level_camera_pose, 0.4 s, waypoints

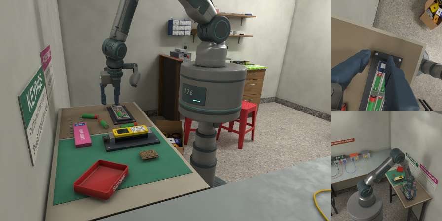R -228 315 978, -9 97 24, 93 -1 38, 41. Base. Camera 351, 1 34 94, 100 -3 0
R443579495491597524593499538041 B500500500

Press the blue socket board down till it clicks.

R443582495491597524593499538041
